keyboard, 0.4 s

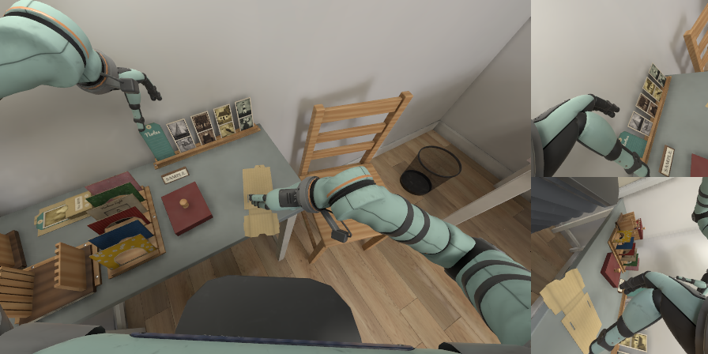R 22 444 230, -9 85 52, -99 -4 -10, 81, tips 13 -10 103, 18 89 104, 3 90 105. L -253 308 374, 0 100 0, -4 0 -100, 81, tips 13 10 103, 18 -89 104, 3 -90 105. Base. Head 2 52. Camera 582, 0 84 55, 100 0 0

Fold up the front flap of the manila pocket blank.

R> d12 f21 s39 k11 l3
